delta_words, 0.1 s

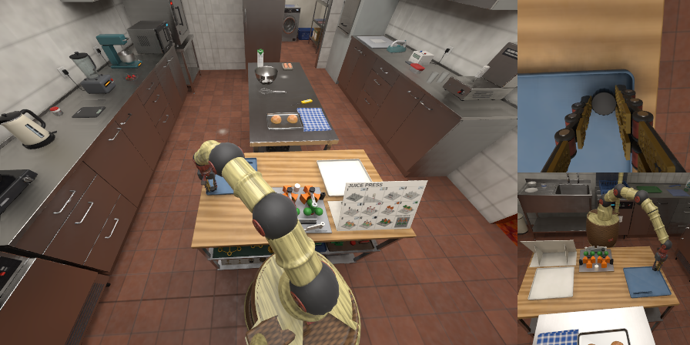R -299 937 624, 0 100 1, -100 0 -5, 30. Base. Camera 1791, 0 78 62, 100 0 0

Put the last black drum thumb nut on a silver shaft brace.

R right 1 up 6 tipaway 0 close 29 B500500500
